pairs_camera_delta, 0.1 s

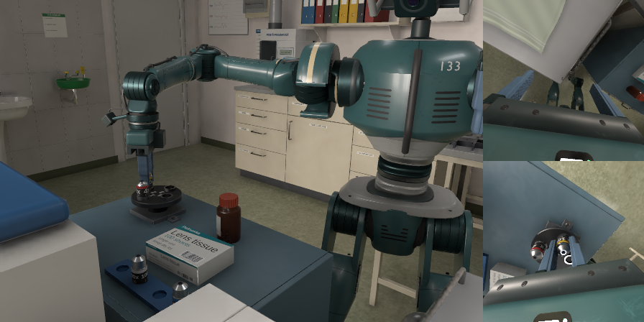R -215 41 908, -1 96 29, 3 -29 96, 23. L 341 -39 458, 0 96 30, -92 -12 36, 110. Base. Camera 381, 0 -96 -30

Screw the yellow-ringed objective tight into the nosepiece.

R: position x=+0 y=+0 z=+0 rotation rx=-0.6 ry=+28.2 rz=+8.5 grip=-5 | L: position x=+0 y=+0 z=+0 | base forward=+0 left=+0 turn_left=+0.0
